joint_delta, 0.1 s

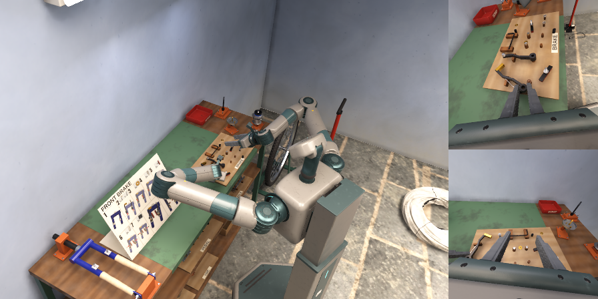R joints 99 39 -99 136 -144 85 95, 631 -125 162, 82 10 -57, 12 -99 0, 69. L joints 104 37 -121 130 -139 45 62, 579 56 36, 48 -44 -76, -78 -61 -14, 20. Torso joints 646. Base. Camera -521 1113 1568, 52 -54 -66, -68 -73 6

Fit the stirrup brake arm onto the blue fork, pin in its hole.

R500500500501500500500500 L547506503509553492486495 B500500500
